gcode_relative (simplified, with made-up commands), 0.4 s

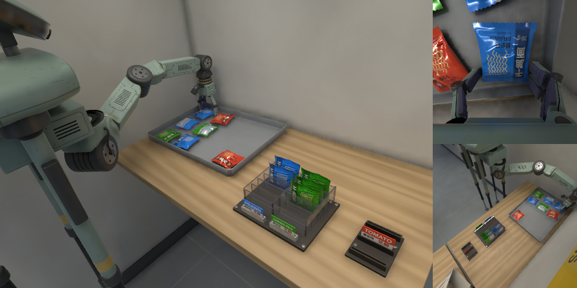R 880 226 839, 0 0 -100, 11 99 0, 92. Base. Camera 41 -764 1438, 55 65 -53, 70 -70 -12

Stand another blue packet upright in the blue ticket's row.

G91 G1 X0.0 Y0.0 Z0.0 A0.0 B0.0 C0.0 S57.1
